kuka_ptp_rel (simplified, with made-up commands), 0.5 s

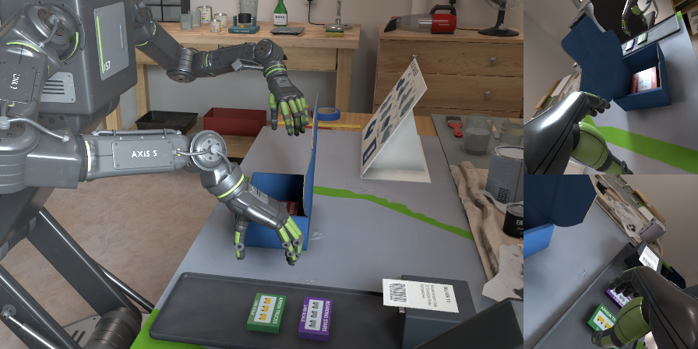R joints 37 67 -57 111 44 -52 41, 465 -303 820, -1 0 -100, 99 15 -1, 72, tips 15 5 125, 21 91 126, 4 92 125, -12 93 121, -28 94 107. L joints 18 53 -16 105 86 -67 -41, 447 248 875, 9 -15 -99, -48 86 -17, 96, tips 15 12 123, 21 -106 124, 4 -107 125, -13 -107 121, -28 -104 102. Torso joints 411. Base. Camera 567 -1153 1324, -12 92 -38, 99 13 0

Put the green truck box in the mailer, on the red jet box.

R: PTP_REL {A1 -1.13, A2 -0.71, A3 1.36, A4 -5.06, A5 -2.53, A6 -0.57, A7 5.54}
R: GRIP(77.2)
R: SET_thumb({thumb_x 0.0, thumb_y -0.5, thumb_z -0.4})
R: SET_index({index_x -0.1, index_y 0.7, index_z -0.3})
R: SET_middle({middle_x 0.0, middle_y 0.5, middle_z 0.0})
L: PTP_REL {A1 -0.07, A2 0.05, A3 0.05, A4 0.08, A5 0.01, A6 0.03, A7 0.02}
